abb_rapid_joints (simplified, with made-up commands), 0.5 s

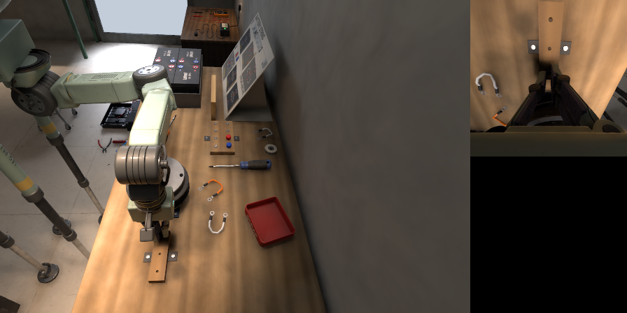R joints 10 100 82 85 81 99 -1, 564 -452 45, 0 0 -100, -99 10 0, 8. Torso joints 594. Camera 649 -766 636, 18 66 -73, 98 -19 7
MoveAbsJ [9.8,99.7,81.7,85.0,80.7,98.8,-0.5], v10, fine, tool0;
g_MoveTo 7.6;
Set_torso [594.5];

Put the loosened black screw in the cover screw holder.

MoveAbsJ [9.7,99.3,82.1,85.4,81.1,98.3,-0.7], v20, fine, tool0;
g_MoveTo 5.3;
